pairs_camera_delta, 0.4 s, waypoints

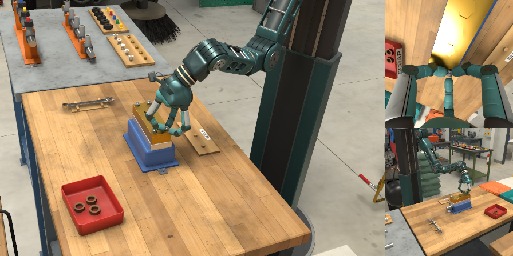R -70 7 1230, -22 83 51, 93 3 36, 15, tips 0 -13 137, 13 8 136, -17 10 138. Base. Camera 807, 9 -83 -55

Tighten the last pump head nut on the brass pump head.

position x=-1 y=+0 z=+2 rotation rx=-1.7 ry=+18.5 rz=+11.8 grip=-7 thumb thumb_x=+0 thumb_y=+21 thumb_z=-20 index index_x=-29 index_y=-16 index_z=-31 middle middle_x=+31 middle_y=-18 middle_z=-34 | base forward=+0 left=+0 turn_left=+0.0
